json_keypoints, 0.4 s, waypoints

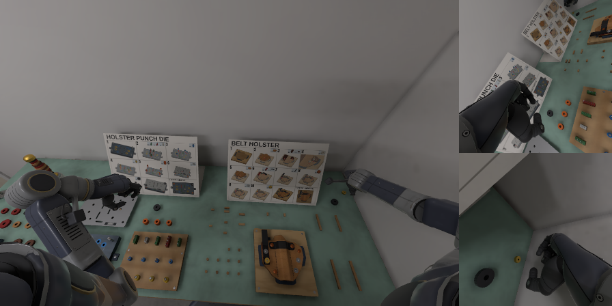R 553 -538 67, -10 -41 -91, 97 -22 -1, 16, tips 17 25 107, 17 69 108, 6 43 74, -10 40 66, -21 39 59. L 359 355 233, 0 0 -100, -78 63 0, 10, tips 17 -29 107, 18 -65 108, 6 -44 74, -10 -40 66, -22 -39 59. Base. Head 3 48. Camera 112 3 769, 67 4 -74, 5 -100 0
{"right": {"points": [565.2, -488.7, 176.2, 535.4, -533.8, 67.6, 570.3, -541.8, 67.2], "thumb": [16.7, 25.3, 106.6], "index": [17.0, 69.0, 107.8], "middle": [6.2, 43.3, 74.2], "ring": [-9.7, 39.9, 66.0], "little": [-21.5, 39.4, 59.3]}, "left": {"points": [358.5, 354.2, 352.7, 347.0, 364.2, 232.7, 370.6, 345.1, 232.7], "thumb": [17.3, -28.8, 106.5], "index": [17.8, -64.8, 108.0], "middle": [6.3, -43.5, 74.2], "ring": [-10.1, -40.1, 66.0], "little": [-21.6, -39.2, 59.2]}, "base": [0.0, 0.0, 0.000], "head": [0.052, 0.837]}

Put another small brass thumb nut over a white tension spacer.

{"right": {"points": [573.6, -501.5, 176.7, 544.2, -546.6, 67.9, 579.3, -554.6, 67.7], "thumb": [16.6, 25.1, 106.6], "index": [16.7, 69.0, 107.7], "middle": [6.2, 43.2, 73.4], "little": [-20.9, 39.5, 58.9]}, "left": {"points": [358.2, 355.2, 352.8, 346.8, 365.1, 232.8, 370.6, 346.0, 232.8], "thumb": [17.3, -28.7, 106.5], "index": [17.8, -64.7, 107.9], "middle": [5.8, -43.8, 72.7], "ring": [-10.4, -40.5, 65.4], "little": [-21.2, -38.8, 58.9]}, "base": [0.7, -0.1, 0.000], "head": [0.054, 0.838]}
